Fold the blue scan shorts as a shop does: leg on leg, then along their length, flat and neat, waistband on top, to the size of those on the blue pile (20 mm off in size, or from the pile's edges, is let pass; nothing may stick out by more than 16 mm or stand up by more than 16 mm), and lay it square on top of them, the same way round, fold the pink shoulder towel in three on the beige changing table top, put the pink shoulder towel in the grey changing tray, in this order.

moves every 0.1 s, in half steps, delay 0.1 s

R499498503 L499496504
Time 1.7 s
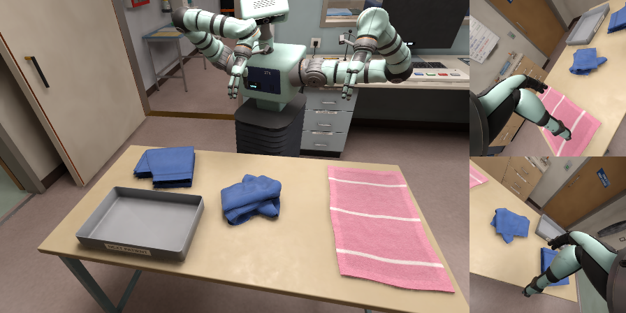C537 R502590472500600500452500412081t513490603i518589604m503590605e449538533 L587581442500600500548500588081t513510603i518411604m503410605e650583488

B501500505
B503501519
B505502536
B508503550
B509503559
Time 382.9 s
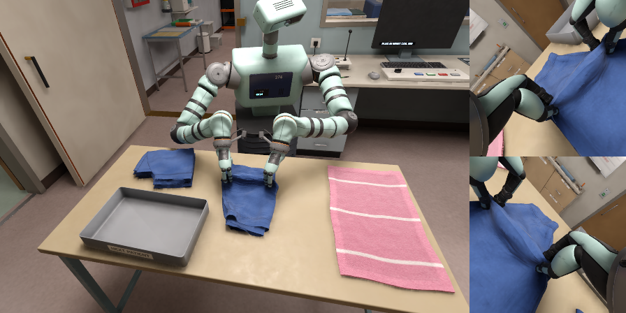C537 R489649418507600496494497400003t513525605i518539605m503541605e436640486 L522649411493600499536504593000t513473604i518460605m503460606e600622464

R499472503 L501474504
R499476503 L503478501
R501480502 L503482501
R501486504 L503486501
L503490503
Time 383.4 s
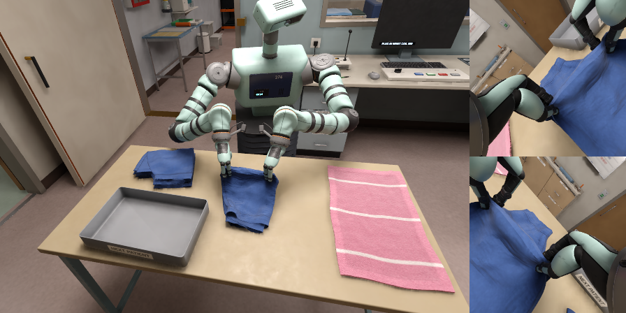C537 R489643418507600496494497400003t513525605i518539605m503541605e436636483 L522643411493600499536504593000t513473604i518460605m503460606e600619463

R501494502
hold
L503496501
hold
hold
R501494504 L501494504
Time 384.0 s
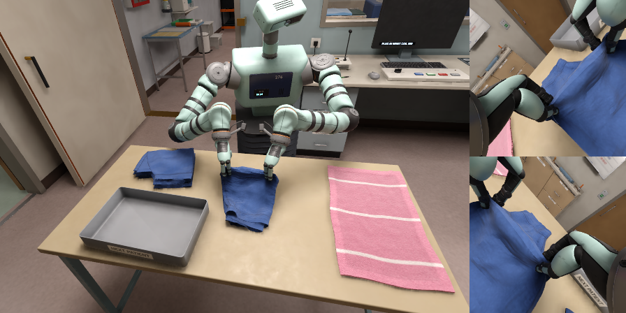C537 R488642418507600496494497400003t513525605i518539605m503541605e435636483 L523642411493600499536504593000t513473604i518460605m503460606e600618463

R501488504498500501500 L501488502
R501480502 L503480501498500501500
R501472502497500499500 L503474501
R500464500496500499500 L502464499496500501500
R500456500494500502500 L502456499494498502500
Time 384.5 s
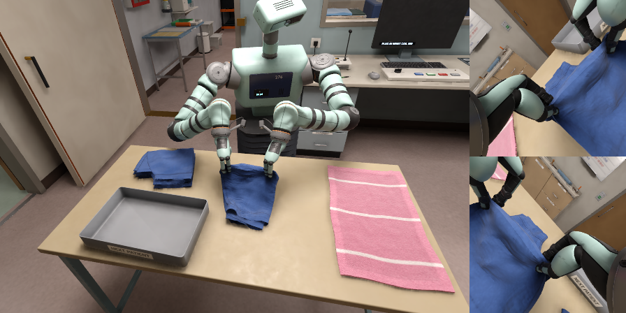C537 R488638418507600495494495400003t513525605i518540605m503541605e435634481 L522637411492600498536505593000t513473604i518460605m503460606e600617462

R501450497494500502500 L504452499494498502500
R501450497494498502500e506478481 L504450499494500500500
R501448497494498502500m502483489e507480483 L504448499494500500500
R501448497494500502500e506476481 L504448499494498502500
R501448496494498500500 L505450496492498503500
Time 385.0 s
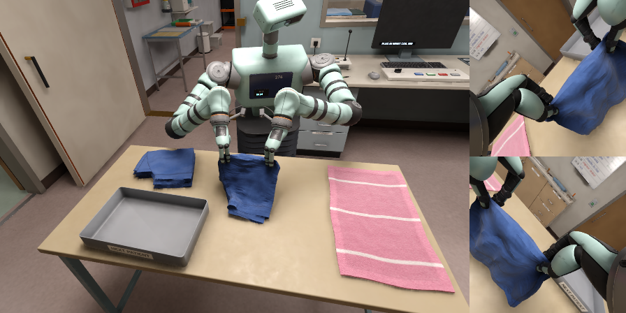C537 R488625416505599489495489401003t514526605i518540605m503542606e435627477 L523624409491599492535510593000t513473604i518460605m503460606e600610460

R503450490492496501500 L508450493492496501500
R506450487490494501500 L510450492492494501500
R509450484490494501500 L514450491490494501500
R514450480490494501500 L518450490490494501500
R516454480491492503500 L521454488490492501500
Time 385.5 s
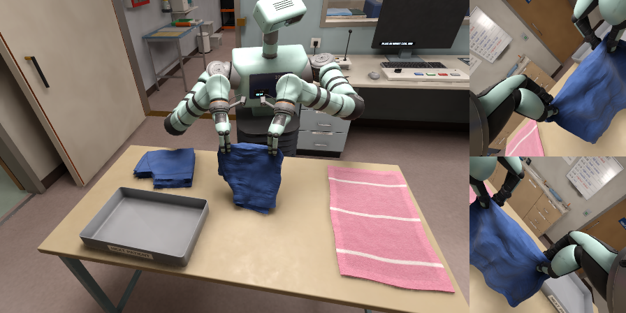C537 R490612412505598482499482402003t514526605i518540605m503542606e437620472 L524611406491598484530518594000t513473604i518460605m503460606e600604459

R517458477491492503500e529492479 L523460486490492501500
R519462476492494501500 L523464486492494501500
R521466476492494501500 L524468483492494501500
R523470475492492501500 L528470482492492501500
R526472472492492501500 L531472479494492500500
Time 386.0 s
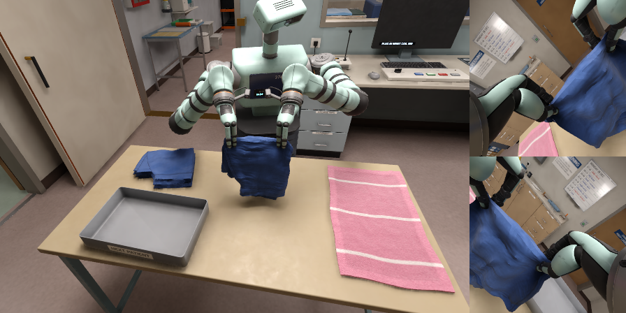C537 R495602405505597475506475403003t514526605i518540605m503542606e444616466 L530602401491597476524526594000t513473604i518460605m503460606e602599459

R529474469492492501500 L533474478494492500500
R530478471494494500500 L533478478494494500500
R529482473494494500500 L531482481494494502500
R524484477 L528486484496494501500
R519488483496496499500 L523490486496496499500
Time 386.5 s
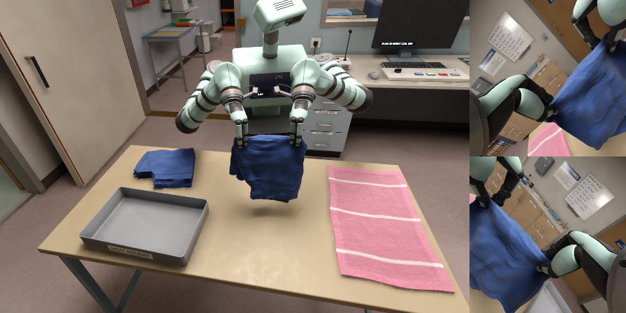C537 R503597396507595470512470405002t514526605i518540605m503542606e451612462 L538596395492595470518531594000t513473604i518460605m503460606e605597459

R513492489 L516492490
R506496494498498501500 L509496497
R504496499 L506498500500498500500
R501496502498500501500
hold
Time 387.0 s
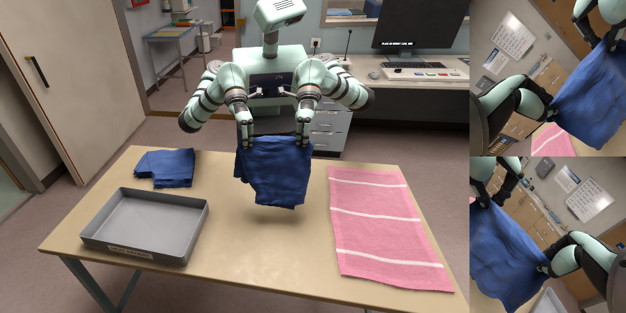C537 R505596393507595469514468406002t514526605i518540605m503542606e454611460 L541596393493595469516532593000t513473604i518460605m503460606e606596459

hold
R499498503
hold
hold
hold
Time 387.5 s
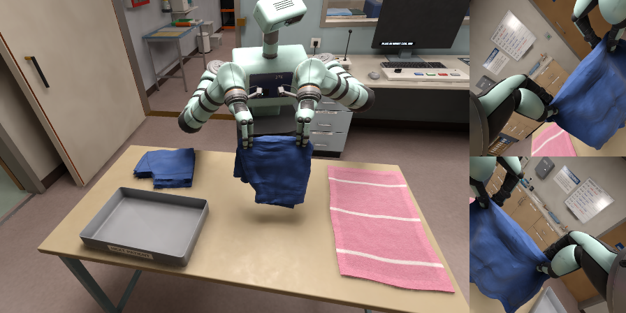C537 R505595393507595469514468406002t514526605i518540605m503542606e454611460 L541596393493595469516532593000t513473604i518460605m503460606e606596459

hold
hold
B499497500
B496491500
B492484501
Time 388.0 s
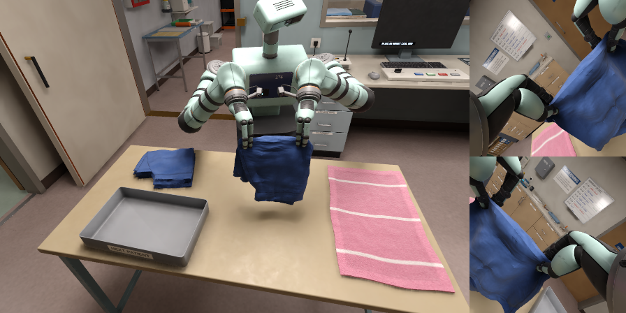C537 R505596393507595469514468406002t514526605i518540605m503542606e454611461 L540596393492595469516532593000t513473604i518460605m503460606e606596459

B488477501
B485470501
B482464502
B479458502
B476453502
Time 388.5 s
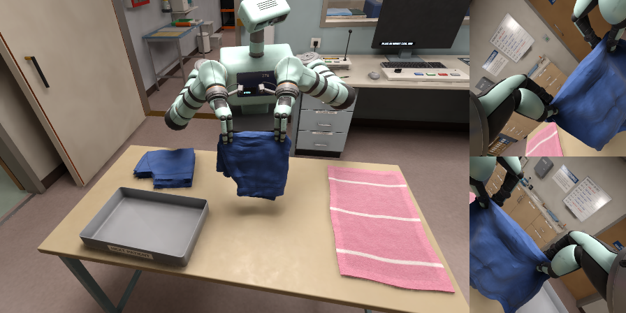C537 R490595401507595469514468406002t514526605i518540605m503542606e440611467 L525596400493595469515532594000t513473604i518460605m503460606e592596466

B475448503
L498496505 B473445503
B471442502
B470439502
B469438503
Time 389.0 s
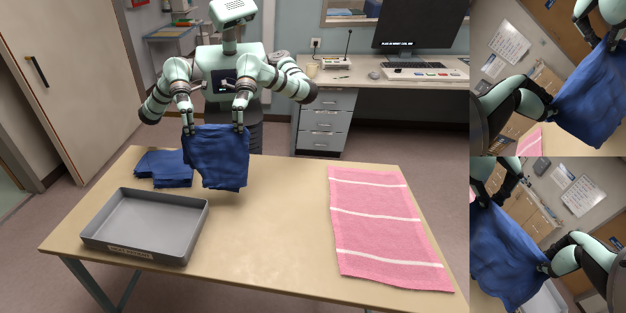C537 R460596414508595469515468406002t514526605i518540605m503542606e411611479 L496596414493595469514532594000t513473604i518460605m503460606e563596480

B469438503
B470439503
B471440503
B471442503
B472445502
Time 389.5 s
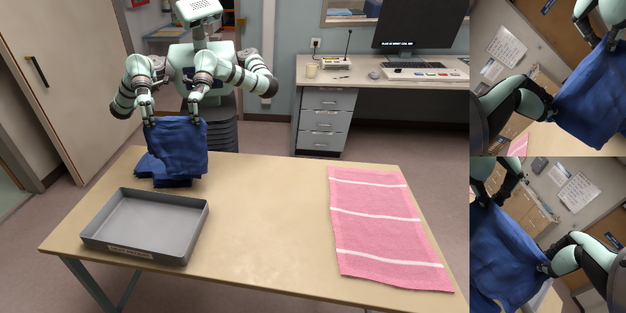C537 R427595429508595469516468407002t514526605i518540605m503542606e377611494 L462595430493595469513532594000t513473604i518460605m503460606e529596496

B475449502
B477453502
B480459502
B483465502
B486471501
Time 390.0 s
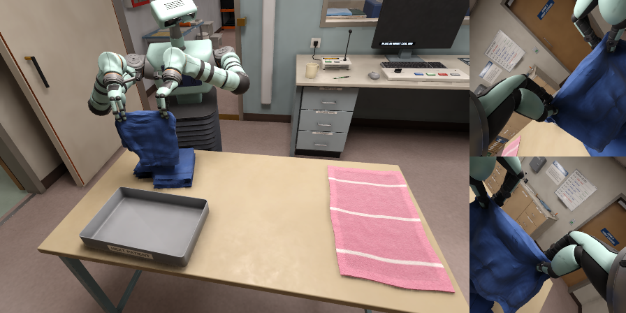C537 R401595440509595469517468407002t514526605i518540605m503542606e350611505 L436595441494595469513532594000t513473604i518460605m503460606e502596509

B489478501
B492485501
B496492500
hold
hold
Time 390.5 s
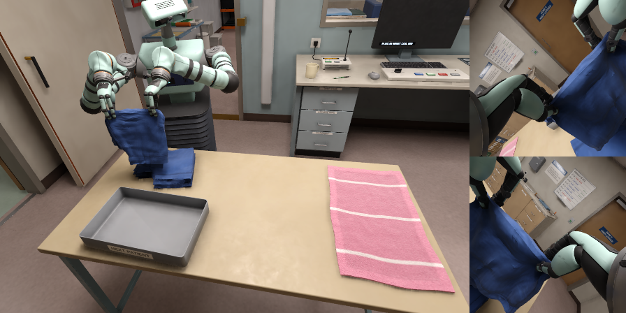C537 R392595444509595469517468407002t514526605i518540605m503542606e339611509 L427595445494595469513532594000t513473604i518460605m503460606e491596514

hold
hold
hold
hold
hold
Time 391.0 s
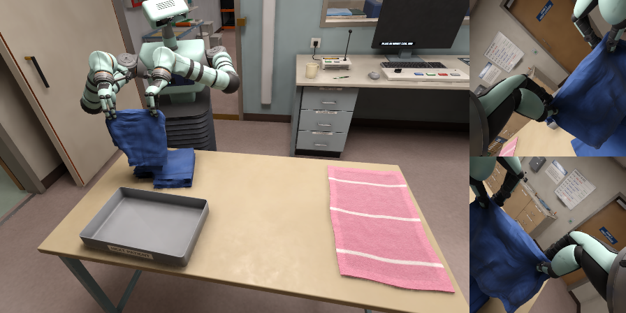C537 R392595444508595469517468407002t514526605i518540605m503542606e339611509 L428595445494595469512532594000t513473604i518460605m503460606e491596514

hold
R501496504 L501496504
L501496504
hold
hold
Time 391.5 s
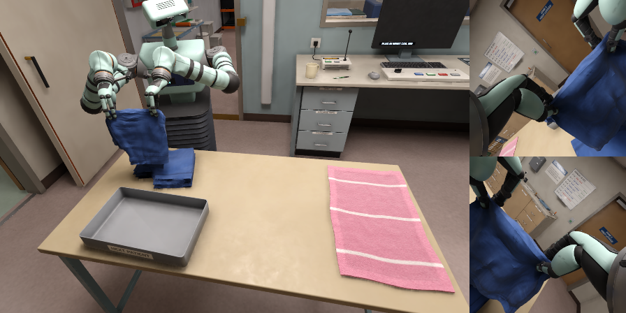C537 R393595444508595469517468407002t514526605i518540605m503542606e339611509 L428595445494595469512532594000t513473604i518460605m503460606e491596514

hold
hold
hold
hold
hold
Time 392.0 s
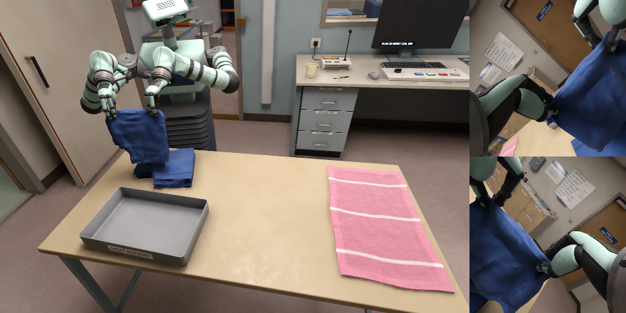C537 R393595444508595469517468407002t514526605i518540605m503542606e339611509 L428595445494595469512532594000t513473604i518460605m503460606e491596514

hold
hold
hold
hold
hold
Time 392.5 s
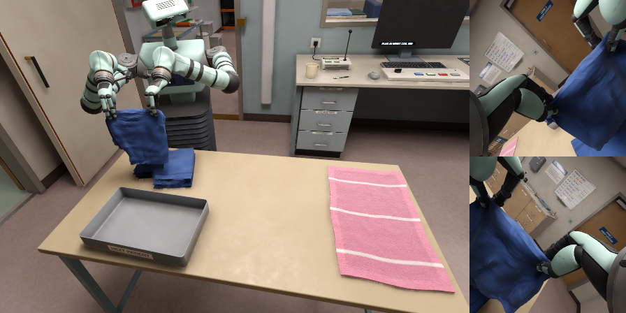C537 R393595444508595469517468407002t514526605i518540605m503542606e339611509 L428595445494595469512532594000t513473604i518460605m503460606e491596514

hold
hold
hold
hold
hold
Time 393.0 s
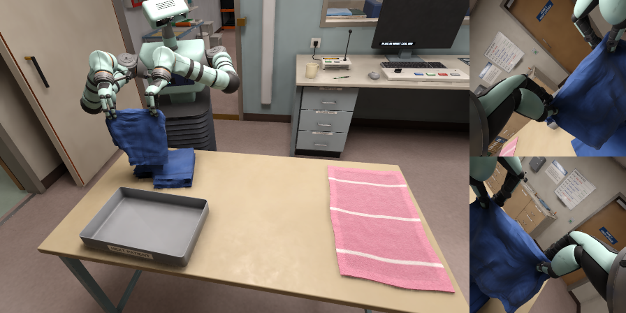C537 R393595444508595469517468407002t514526605i518540605m503542606e339611509 L428595445494595469512532594000t513473604i518460605m503460606e491596514

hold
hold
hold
R502498499 L503498501
R503498497 L504498499
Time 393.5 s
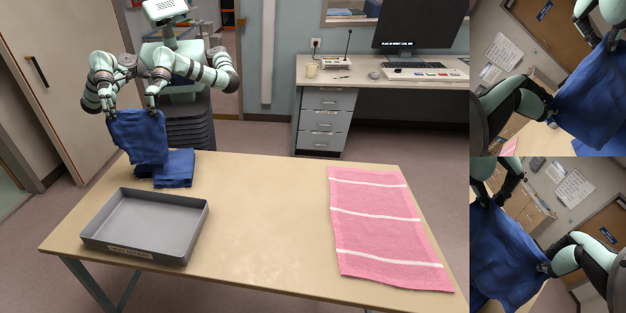C537 R393595444508595469517468407002t514526605i518540605m503542606e339611509 L428595445494595469512532594000t513473604i518460605m503460606e491596514

R508496493 L509496495
R512494487 L514496491
R515494482500498500500 L516494486500498500500
R518496479 L519494481
R521496474498498501500 L521494476498498501500
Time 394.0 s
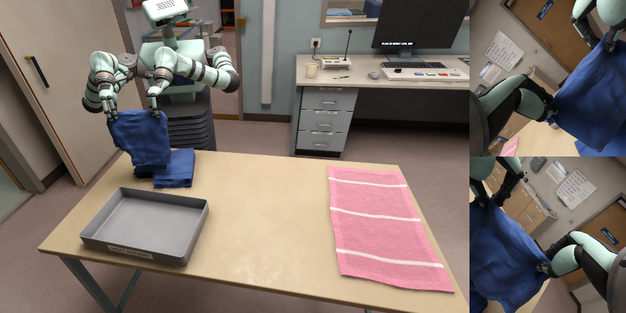C537 R396595440509595469518468407002t514526605i518540605m503542606e342609508 L431595441494595469512531594000t513473604i518460605m503460606e491596514

R521496469498496501500 L522494473
R521496469 L522496473497498499500
R521496469 L522496473
R521496469498498501500 L520496472
R520498467 L521496469498498501500
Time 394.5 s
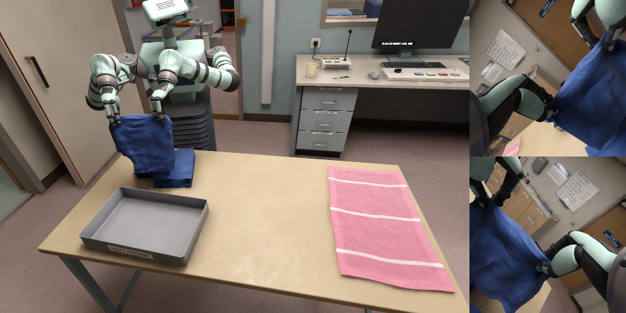C537 R402595431509595470520468407002t514526605i518540605m503542606e349605506 L437595433495595468511532594000t513473604i518460605m503460606e491594514

R519502464496498499500 L520500466496498499500
R521506463494500500500 L521504463494500500500
R517508464494500500500 L520506466494500500500
R515510469494500500500 L517508469494500500500
R509512478491500499500 L509512478494500500500
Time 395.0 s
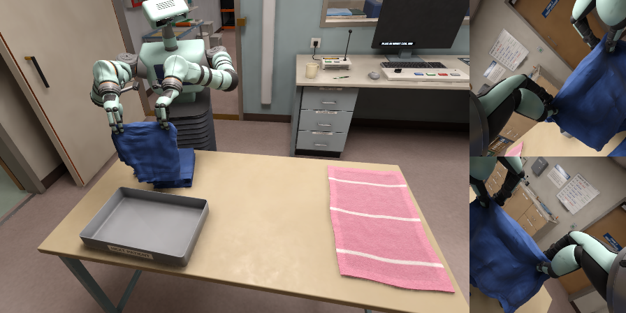C537 R407597420509594467521466408002t514526605i518540605m503542606e356601505 L442596422495593465510535593000t513472604i518460605m503460606e489593513

R504518486489500500500 L504518488491500499500
R502530493487500498500 L502528495487500498500
R500538500485500499500 L502536499483500500500
R498536507483500500500 L501536508481500500500
R499530515480500498500 L500532517480500498500
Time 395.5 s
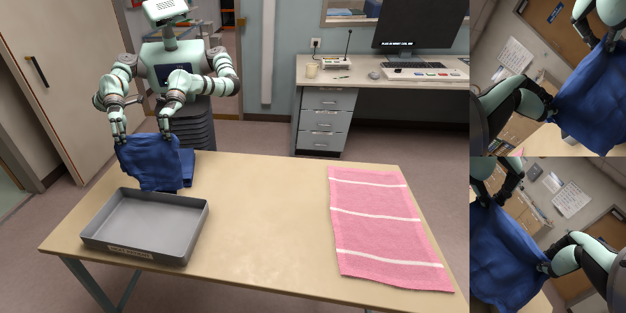C537 R408605417509589456520455413002t514526605i518540605m503542606e355607506 L443605419496589454511546588000t513472604i518460605m503460606e491600514

R497526528478500499500 L499526528480500498500
R497522539478498499500 L499522539478500499500
R495520542478498499500 L498520543478500499500e530544519
R497520541478500499500 L497520541478500499500e526540521
R497520539478500499500 L499520539480500498500
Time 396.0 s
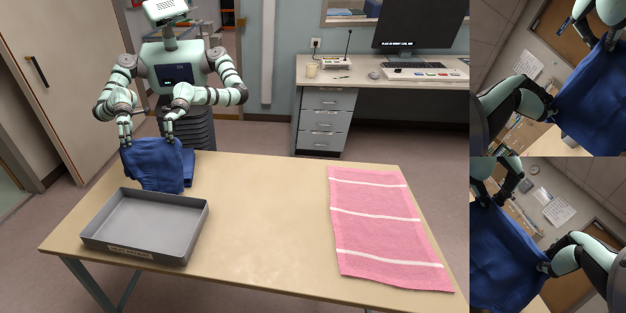C537 R408612424511579439520438424002t514526605i518540605m503542606e347622511 L443612427497578438511562577000t513472604i518460605m503460606e500613519

R497520539480500498500 L499520539480500498500
R496520537480500498500 L499520539480500498500
R498520537480500498500 L499518539480500498500
R498518537483500500500e484534527 L499518539483500500500
R496518537485500499500e483530525 L498518537485500499500
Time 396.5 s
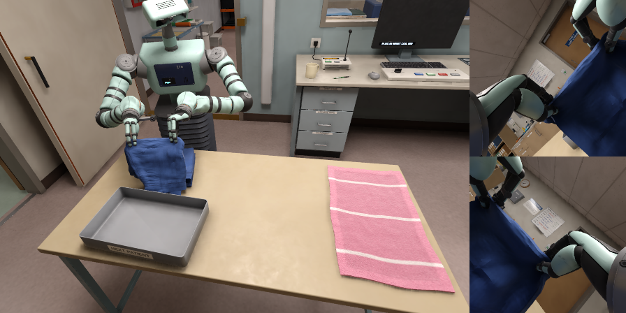C537 R407618434512566426519425437002t514527605i518540605m503542607e342635519 L442617437498565424512575565000t513472604i518460605m503460606e505625526

R496518537487500500500 L498518537487500498500
R498518537489500500500 L498518537489500500500
R499516534491500499500 L499516534491500499500e508520518
R498514530491500499500 L500514530491500499500e508516516
R498512524492500501500 L500512525494500500500e503516514
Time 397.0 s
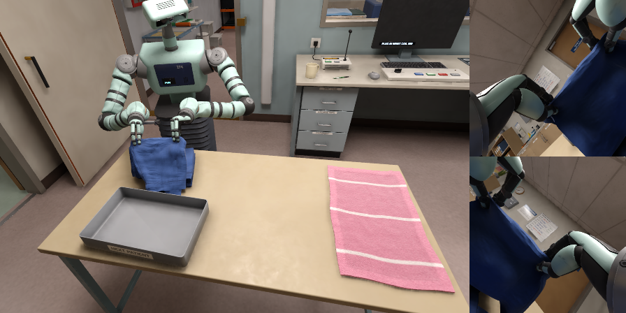C537 R407623443512557419518418445002t514527605i518541605m503542607e338644527 L441623446498557418513582556000t513472604i518460605m503460606e508634532

R498508520494500500500 L498508520496500499500e501514510
R498504513 L498504513496500499500e500510506
R499500509m502482488 L499500509e499506504
R499498504498500501500 L502500506e499502503
R499498503 L501498504e500498500
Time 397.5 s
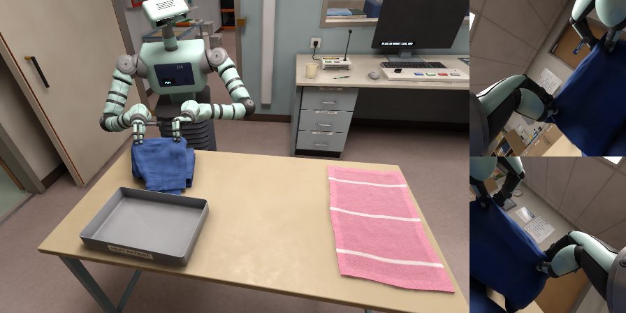C537 R406625447512554417518417448002t514527605i518540605m503542607e337647531 L441625449498554416513584553000t513472604i518460605m503460606e508637535

hold
R499496503
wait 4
R499498504 L501498504
R498500507 L500500506498500501500
R498502511 L500502511
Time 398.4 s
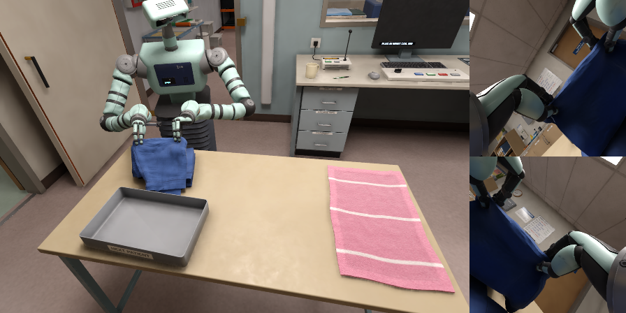C537 R406626447512554417518416448002t514527605i518541605m503542607e337648532 L441625450498554416513584553000t513472604i518460605m503460606e509637535

R498504513497500499500 L499504515497498499500
R498508518496500499500 L500508517496498499500
R497512522 L499512522
R498516524496500499500 L498516526496500499500
R497518527494500500500 L498518526496500499500
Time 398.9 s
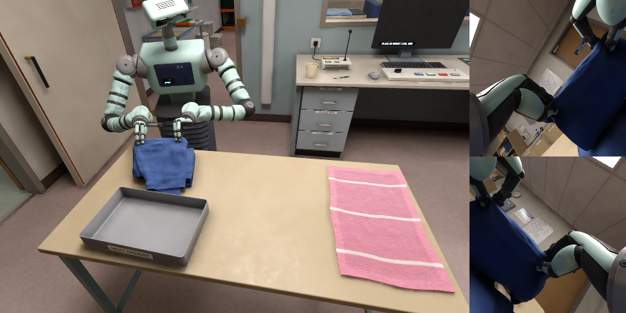C537 R406629452512552416518415450002t514527605i518541605m503542607e336650535 L441628454499552414513585551000t513472604i518460605m503460606e509641538

R497516528 L498518526496500499500
R499516528496498499500 L499518528496500499500e505512515
R498518526496500499500 L499516528496500499500
R497518527496500499500 L498518526496500499500
R497518527496500499500e488508521 L498518526494500500500
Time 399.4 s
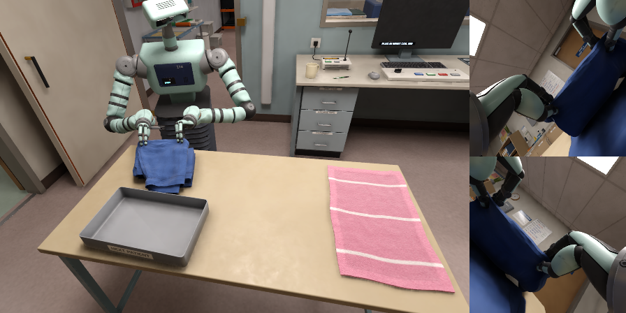C537 R405634458512549414517413453002t514527605i518541605m503542607e334655542 L440634461499548412513587548000t513472604i518460605m503460606e510645543

R497518527496500499500 L499518528
R497516527496500499500 L499516528496500499500
R499516528496500501500 L498518526496500499500
R498516526496500501500 L498516526
R497514522496500499500 L500514523496500501500
